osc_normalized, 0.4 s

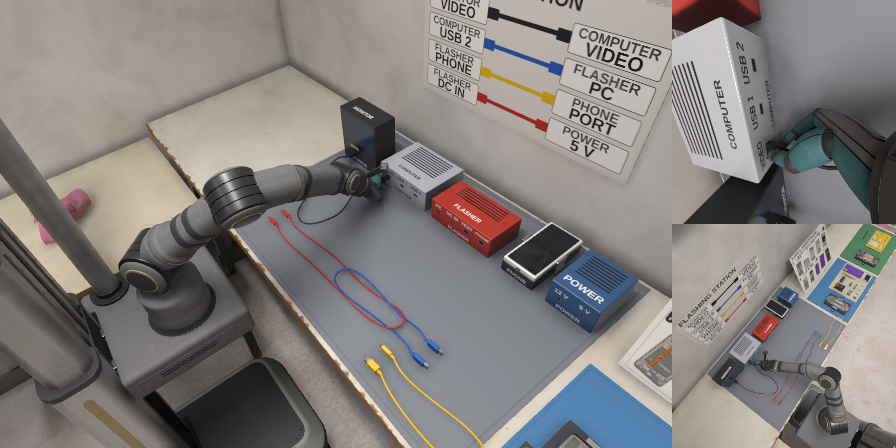R 641 12 37, 83 53 -14, -1 -24 -97, 0, tips 17 32 104, 13 48 105, 5 38 53. Base. Camera 73 -718 796, 35 62 -70, 81 -57 -11

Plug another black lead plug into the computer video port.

[-0.063, -0.004, -0.001, 0.000, 0.000, 0.000, 1.00, 0.000, 0.000, 0.000, 0.000, 0.000, 0.000, 0.000, 0.000, 0.000, 0.000, 0.000, 0.000]
